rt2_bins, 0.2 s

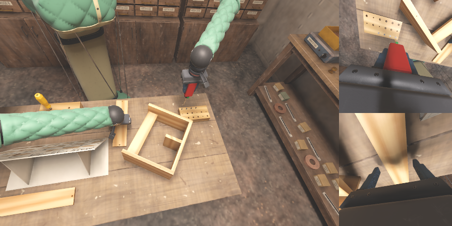R 517 -68 38, -29 17 -94, -51 -86 0, 90. L 629 277 231, 0 1 -100, -42 -91 0, 42. Base. Camera 950 -182 868, -35 39 -85, 58 80 13

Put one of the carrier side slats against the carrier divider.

0 128 128 120 129 129 128 46 128 128 128 128 128 128 181 128 128 128
